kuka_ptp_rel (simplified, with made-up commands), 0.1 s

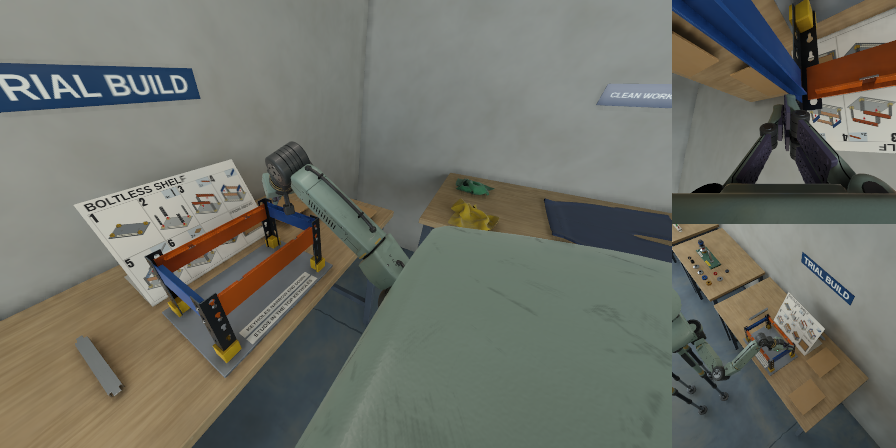R joints 94 86 -59 95 66 -76 25, 699 -497 208, 66 -39 -64, 50 86 0, 0. Torso joints 615. Base. Head -57 33. Camera 205 -75 514, 46 -70 -55, -84 -55 0

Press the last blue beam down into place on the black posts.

PTP_REL {A1 0.06, A2 0.22, A3 -0.44, A4 -0.08, A5 0.15, A6 0.38, A7 0.18}
GRIP(5.0)
SET_torso({t1 -4.9})
